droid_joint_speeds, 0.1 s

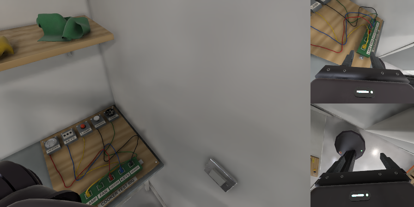R joints -59 4 2 136 -14 -77 16, 166 -218 105, 0 0 -100, 0 -100 0, 110. L joints -30 91 -91 101 74 15 -100, 104 431 133, 67 -31 -67, -21 -95 22, 50. Torso joints 945. Base. Head 23 46. Camera 125 33 796, 64 27 -71, 39 -92 0

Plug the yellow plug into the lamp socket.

[0.01, -0.02, 0.01, 0.00, -0.01, 0.00, -0.02, 0.00, 0.00, 0.03, 0.00, 0.05, -0.05, -0.03, 0.00, 0.55, 0.000, 0.000, 0.000, 0.00, 0.00, 0.00]
